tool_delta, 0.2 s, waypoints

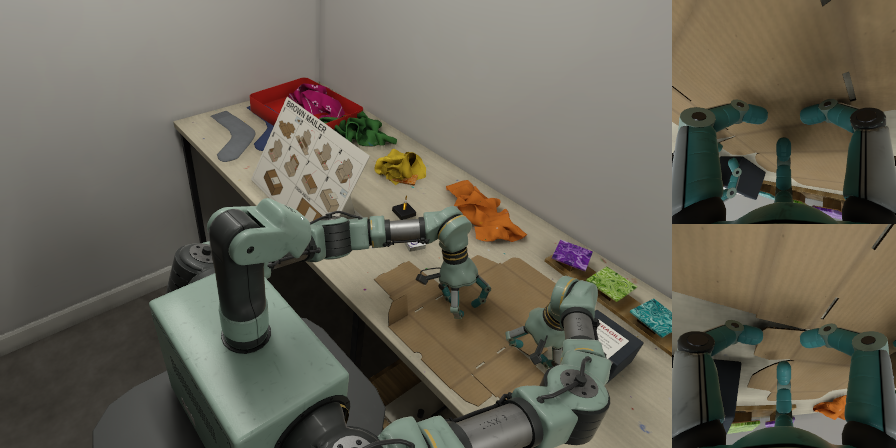R 483 961 742, -2 97 26, -46 -24 85, 44, tips 0 -34 135, 24 14 133, -24 14 133. L 351 970 859, 26 94 -24, -53 35 77, 40, tips 0 28 132, 24 -14 133, -24 -14 132. Base. Camera 984, 2 63 77, 100 -3 0

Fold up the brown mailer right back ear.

R501517488499500500485t500510496i500500500m500500500 L501502509503501500502t500502502i500499499m500500500 B500500500
